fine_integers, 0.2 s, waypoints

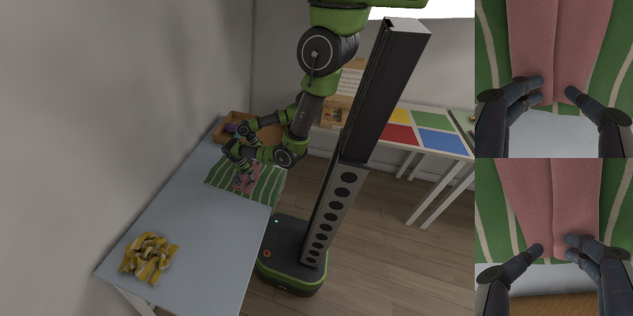R 341 -99 838, 0 0 -100, 100 0 0, 25, tips 0 -22 145, 12 21 146, -12 21 147. L 343 88 838, 0 0 -100, -100 0 0, 26, tips 0 22 145, 12 -21 146, -12 -21 146. Base. Camera 74 888 1760, 27 -70 -66, -93 -36 0
34109,-9909,83775,-22250,-22142,4,2544,0,-2186,14532,1151,2062,14642,-1152,2072,14689,34272,8777,83826,22172,-22245,33,2586,0,2211,14507,1151,-2098,14638,-1152,-2072,14601,0,0,0

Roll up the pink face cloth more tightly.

34459,-9934,84625,-22002,-21894,652,2556,0,-2249,14570,1151,2138,14633,-1151,2060,14691,34708,8783,84676,21850,-21920,-684,2622,0,2262,14505,1151,-2085,14636,-1152,-2151,14641,8,-1,0
